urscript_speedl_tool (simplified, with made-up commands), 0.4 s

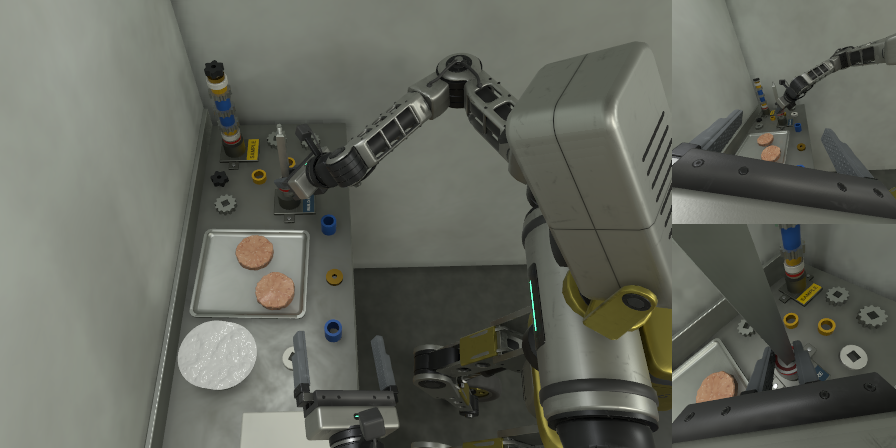R -113 836 668, -62 67 41, 56 1 83, 26. L 3 664 235, -14 7 99, 90 42 10, 110. Base. Camera 930, 0 84 55, 100 0 0

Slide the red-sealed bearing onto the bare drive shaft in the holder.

right: speedl(in_tool([-0.016, 0.002, 0.018, 0.00, 0.00, 0.00]), a=5)
right: rq_move(195)
left: speedl(in_tool([0.000, 0.000, 0.000, 0.00, 0.00, 0.00]), a=5)
left: rq_move(0)
set_base([0.000, 0.000, 0.000])
